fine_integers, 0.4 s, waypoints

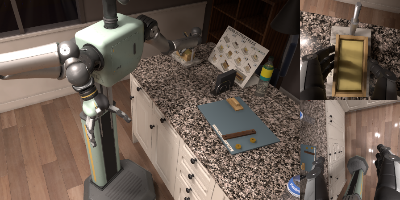R 380 -385 451, 43 8 -90, -38 -89 -26, 126, tips 0 -75 145, 23 74 147, 0 74 147, -23 74 147. L -19 868 72, -43 19 -88, 37 93 1, 69, tips 0 46 145, 23 -41 146, 0 -41 147, -23 -41 147. Base. Camera 922 -891 1187, -45 63 -63, 81 59 1
37962,-38462,45119,-28220,6584,-6040,12610,0,-7532,14509,2303,7366,14673,0,7365,14673,-2303,7365,14673,-1939,86816,7217,-5017,-26106,-1456,6908,0,4570,14482,2303,-4118,14649,0,-4108,14670,-2303,-4105,14652,0,0,0

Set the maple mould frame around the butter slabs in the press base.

37974,-38473,45122,-28213,6583,-6048,12610,0,-7528,14510,2303,7360,14675,0,7360,14675,-2303,7360,14675,-1940,86809,7099,-5010,-26118,-1470,12256,0,7512,14553,2303,-9888,13222,0,-6990,14772,-2303,-9920,13160,-57,36,0
